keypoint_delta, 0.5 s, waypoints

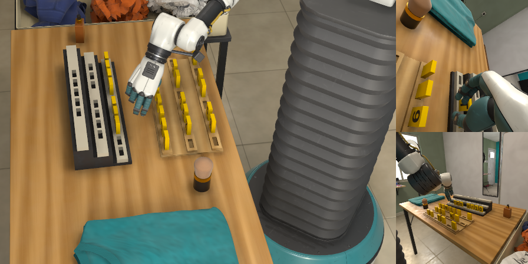R -75 1230 1306, -24 97 6, -26 -1 -97, 21, tips 15 29 124, 24 65 126, 6 65 125, -10 40 66, -21 39 60. Base. Camera 1322, 4 71 70, 100 -6 0

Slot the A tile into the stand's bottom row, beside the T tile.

R554501548465496438542497446t500500500i500500500m500500500r500500500l500500500 B500500500
